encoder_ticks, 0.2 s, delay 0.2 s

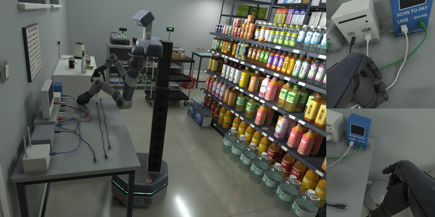R joints 20 17 13 113 31 -103 -12, 441 -271 158, 0 34 -94, 100 1 0, 72, tips 15 -12 123, 15 106 124, 6 44 74, -10 40 66, -21 40 59. L joints -12 18 -31 83 -23 -70 85, 511 -18 13, 18 -31 -93, -86 -51 0, 2, tips 17 -34 106, 18 -57 108, 6 -44 74, -10 -40 66, -21 -39 59. Torso joints 613. Base. Camera 8 1782 752, -8 -93 -37, -99 4 10
2271,2243,2194,3333,2402,881,1909,72,15,-12,123,15,106,124,6,44,74,-10,40,66,-21,40,59,1911,2249,1691,2987,1785,1247,3013,2,17,-34,106,18,-57,108,6,-44,74,-10,-40,66,-21,-39,59,613,0,0,2048

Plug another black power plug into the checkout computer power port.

2271,2243,2194,3332,2402,881,1909,72,15,-12,124,15,105,124,6,44,74,-10,40,66,-21,39,59,1910,2256,1680,2930,1782,1296,3044,0,18,-38,106,20,-49,107,6,-44,74,-10,-40,66,-21,-39,60,613,0,0,2048
